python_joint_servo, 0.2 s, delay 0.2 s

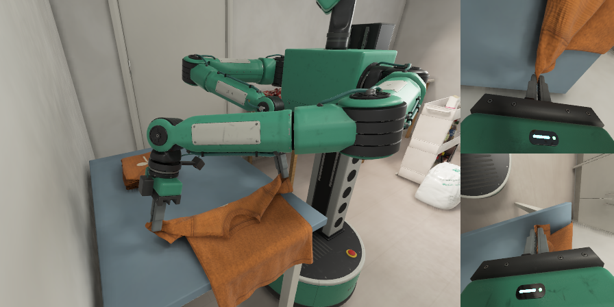R joints 94 11 -103 118 78 -54 112, 385 135 64, 1 43 -90, 1 90 43, 4. L joints 90 21 -98 68 -105 76 -127, 783 142 61, 30 12 -95, -5 99 11, 4. Torso joints 531. Base. Camera 845 564 433, -47 -76 -44, -85 52 0
right.servo_j([1.642, 0.190, -1.794, 2.060, 1.363, -0.934, 1.947])
right.gripper.move(0.004)
left.servo_j([1.573, 0.360, -1.717, 1.186, -1.833, 1.319, -2.224])
left.gripper.move(0.004)
torso.move(0.531)
base.move(0.000, 0.000, 0.000)

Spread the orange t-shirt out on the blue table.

right.servo_j([1.650, 0.304, -1.814, 2.150, 1.377, -0.958, 1.901])
right.gripper.move(0.001)
left.servo_j([1.560, 0.284, -1.701, 1.151, -1.827, 1.302, -2.209])
left.gripper.move(0.001)
